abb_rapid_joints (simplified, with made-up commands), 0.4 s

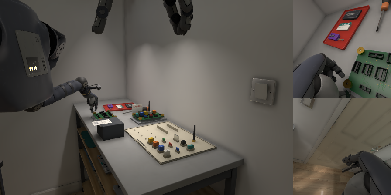R joints 118 73 -77 131 91 -95 58, 399 -270 454, 0 0 -100, 100 0 0, 96, tips 15 -12 123, 21 106 124, 4 106 125, -13 107 122, -28 104 102. L joints -32 20 68 100 26 -67 20, 124 710 53, 1 0 -100, -27 -96 0, 15, tips 15 -26 124, 15 -68 125, 6 -44 74, -10 -40 66, -22 -39 59. Torso joints 819. Base. Camera 390 -574 414, 6 97 -21, 100 -6 0
T_ROB_R: MoveAbsJ [118.3,73.3,-77.0,131.4,91.2,-95.2,57.9], v10, fine, tool0;
T_ROB_R: g_MoveTo 96.0;
T_ROB_R: Set_thumb [15.0,-12.0,123.1];
T_ROB_R: Set_index [21.1,105.6,124.2];
T_ROB_R: Set_middle [4.0,106.3,125.3];
T_ROB_R: Set_ring [-12.5,106.7,121.6];
T_ROB_R: Set_little [-28.1,104.4,102.2];
T_ROB_L: MoveAbsJ [-32.0,20.0,68.5,99.8,26.0,-67.0,20.2], v10, fine, tool0;
T_ROB_L: g_MoveTo 15.1;
T_ROB_L: Set_thumb [14.9,-25.8,123.9];
T_ROB_L: Set_index [15.4,-68.2,124.9];
T_ROB_L: Set_middle [6.5,-43.7,73.9];
T_ROB_L: Set_ring [-10.0,-40.1,66.1];
T_ROB_L: Set_little [-21.7,-39.2,59.4];
Set_torso [819.2];
Set_base [0.0,0.0,0.0];

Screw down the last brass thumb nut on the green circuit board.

T_ROB_R: MoveAbsJ [118.3,73.3,-77.0,131.5,91.3,-95.2,57.9], v10, fine, tool0;
T_ROB_L: MoveAbsJ [-10.9,20.7,64.9,96.3,-13.8,-92.8,60.7], v300, fine, tool0;
T_ROB_L: Set_thumb [14.8,-25.7,123.9];
T_ROB_L: Set_index [15.4,-67.8,124.8];
T_ROB_L: Set_middle [6.4,-43.9,74.0];
T_ROB_L: Set_ring [-10.0,-40.2,65.7];
T_ROB_L: Set_little [-21.5,-39.2,59.4];
Set_base [0.0,0.1,0.0];
